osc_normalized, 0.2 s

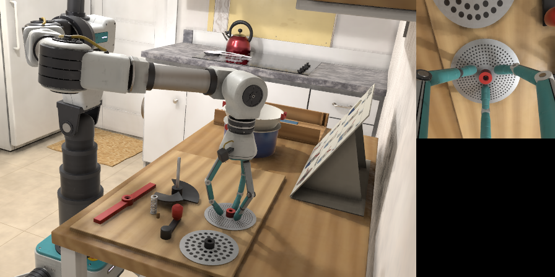R 650 -315 27, 0 0 -100, -79 61 0, 34, tips 0 -24 200, 20 11 200, -20 12 200. Base. Camera 861 -1174 531, -29 89 -35, 94 34 8

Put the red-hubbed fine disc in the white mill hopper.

[0.000, 0.000, 0.000, 0.000, 0.000, 0.000, 0.71, 0.000, 0.032, -0.002, -0.031, -0.019, 0.002, 0.024, -0.017, 0.001, 0.000, 0.000, 0.000]
